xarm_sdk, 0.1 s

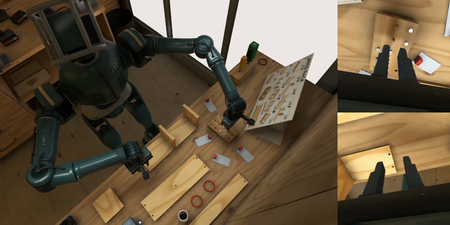R 433 -106 167, 0 0 -100, -1 -100 0, 34. L 562 352 101, 1 1 -100, 2 -100 -1, 16. Base. Camera 766 -147 1147, -40 28 -87, 68 73 -8
right.set_servo_cartesian([433.5, -105.9, 166.7, -180.0, 0.0, -0.6])
right.set_gripper_position(260)
left.set_servo_cartesian([561.8, 352.1, 100.5, -179.7, -0.4, 0.9])
left.set_gripper_position(125)
base.move(0.0, 0.0, 0.0)

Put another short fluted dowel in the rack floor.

left.set_servo_cartesian([561.8, 352.0, 95.6, -179.6, -0.5, 0.9])
